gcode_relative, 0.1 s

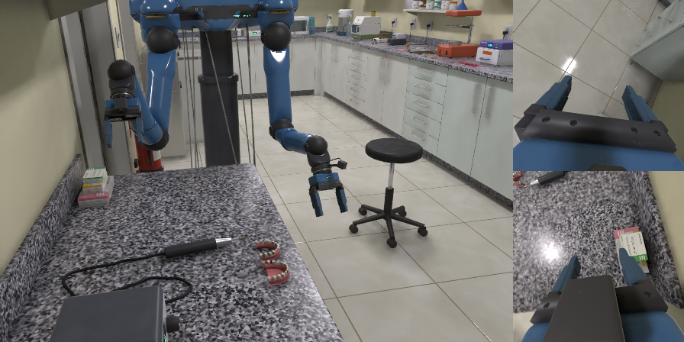R 569 -336 1024, 65 0 -76, 0 -100 0, 74. L 577 283 734, 57 8 -82, 33 -93 14, 94. Camera 1763 -172 1385, -91 16 -37, 18 98 -3

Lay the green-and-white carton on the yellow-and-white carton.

M2
